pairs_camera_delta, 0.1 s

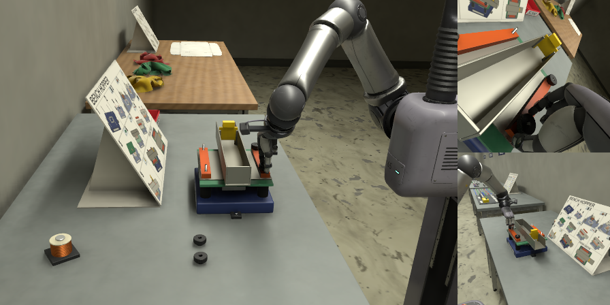R 83 28 1026, -3 92 38, -15 -38 91, 19, tips 12 17 104, 12 61 105, 6 37 62, -8 34 55. Base. Camera 522, 4 -92 -38

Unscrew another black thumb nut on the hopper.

position x=+0 y=+0 z=+1 rotation rx=-0.1 ry=+0.6 rz=+0.2 grip=-1 thumb thumb_x=+0 thumb_y=+0 thumb_z=+0 index index_x=+0 index_y=+0 index_z=+0 middle middle_x=+0 middle_y=+0 middle_z=+0 ring ring_x=+0 ring_y=+0 ring_z=+0 | base forward=+0 left=+0 turn_left=+0.0
